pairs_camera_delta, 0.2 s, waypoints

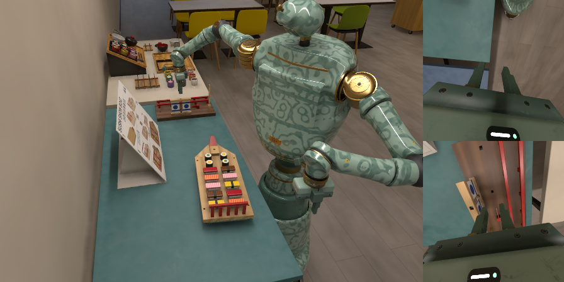R -183 -295 1829, -1 82 57, -20 -56 80, 26. L 300 217 985, -1 82 57, 99 -6 10, 39. Base. Camera 1713, 1 -82 -57

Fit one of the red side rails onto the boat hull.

R: position x=+21 y=-20 z=+53 rotation rx=+0.2 ry=-0.2 rz=-0.1 | L: position x=+0 y=+0 z=+0 | base forward=+0 left=+0 turn_left=+0.0
